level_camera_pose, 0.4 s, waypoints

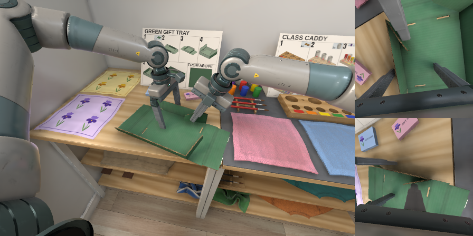R 67 404 445, -35 92 18, 83 39 -40, 0. L -28 425 487, 15 99 0, -46 7 -88, 126. Base. Head 20 42. Camera 445, 0 67 74, 100 0 0
R517601361465592518583539460000 L493606372515599500454507412126 B500500500 E500500

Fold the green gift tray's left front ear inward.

R519601356466592518583538459000 L493609372517598503454510412128
